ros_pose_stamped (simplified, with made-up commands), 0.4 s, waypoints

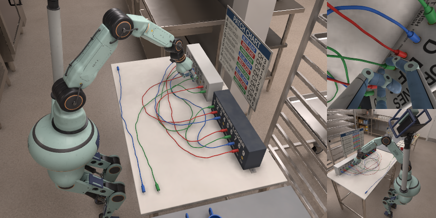R 593 175 53, 43 0 -90, 90 0 43, 28, tips 0 29 103, 16 9 147, -17 9 147. Base. Camera 131 -1050 1037, 18 71 -68, 97 -24 0
pose: {position: {x: 0.5933, y: 0.1752, z: 0.0530}, orientation: {x: 0.689, y: 0.691, z: 0.155, w: 0.155}}
gripper: {position: 0.0284}
thumb: {thumb_x: 0.0000, thumb_y: 0.0286, thumb_z: 0.1025}
index: {index_x: 0.0163, index_y: 0.0095, index_z: 0.1467}
middle: {middle_x: -0.0169, middle_y: 0.0091, middle_z: 0.1467}
base: {forward: 0.0000, left: 0.0000, turn_left: 0.000}

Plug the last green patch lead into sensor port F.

pose: {position: {x: 0.5927, y: 0.1754, z: 0.0527}, orientation: {x: 0.689, y: 0.691, z: 0.154, w: 0.154}}
gripper: {position: 0.0175}
thumb: {thumb_x: 0.0000, thumb_y: 0.0286, thumb_z: 0.1019}
index: {index_x: 0.0083, index_y: 0.0045, index_z: 0.1477}
middle: {middle_x: -0.0089, middle_y: 0.0051, middle_z: 0.1477}
base: {forward: 0.0001, left: 0.0000, turn_left: 0.000}
